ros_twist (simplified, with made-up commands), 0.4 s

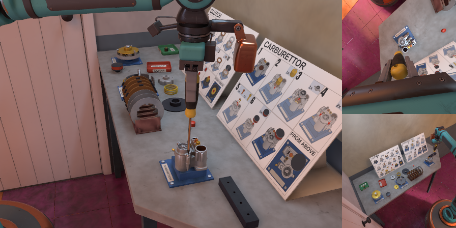R 710 -197 258, -1 0 -100, 34 94 0, 33. Camera 527 -830 581, 18 85 -50, 98 -21 0

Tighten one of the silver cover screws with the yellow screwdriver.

twist: {linear: {x: 0.000, y: 0.002, z: 0.013}, angular: {x: -0.01, y: -0.01, z: 0.46}}
gripper: {position: 0.023}
